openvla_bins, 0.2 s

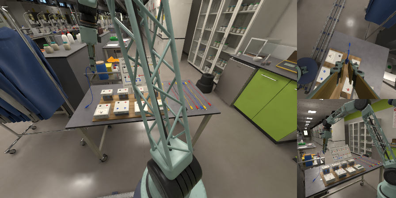R -396 -226 710, -21 80 56, -31 -60 74, 12. Base. Camera 645, 0 -78 -63

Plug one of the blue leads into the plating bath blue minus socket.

163 154 137 123 119 139 0 128 128 128
